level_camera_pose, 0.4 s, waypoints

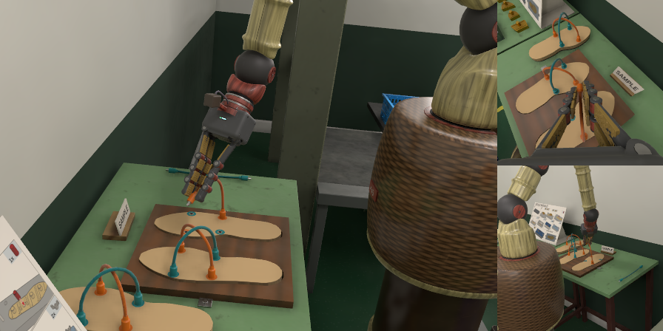R -60 462 898, -34 80 -49, -82 1 58, 12. Camera 589, 4 41 91, 100 -9 0
R485616474466580451418501558012

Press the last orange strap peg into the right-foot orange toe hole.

R484619475480594474421501562000
